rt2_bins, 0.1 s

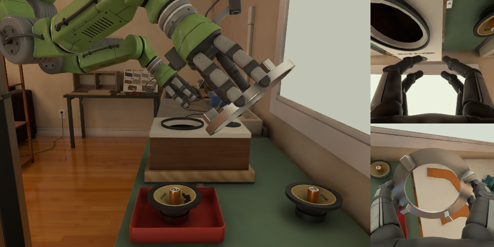R 499 -529 325, 56 -45 -70, -35 -89 29, 126, tips 19 -81 143, 18 82 142, -18 82 141, -18 -81 143. L 535 25 228, 70 -23 -68, 31 95 0, 39, tips 19 27 146, 18 -28 146, -18 -27 146, -18 27 146. Base. Camera 325 -914 395, 20 95 -25, 98 -20 2

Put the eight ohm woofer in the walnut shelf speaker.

0 128 128 128 128 128 128 0 128 127 127 128 128 128 128 128 128 128 127 127 134 145 128 129 128 135 176 128 128 128 128 128 128 128 128 128 128 128 128 128 128 128
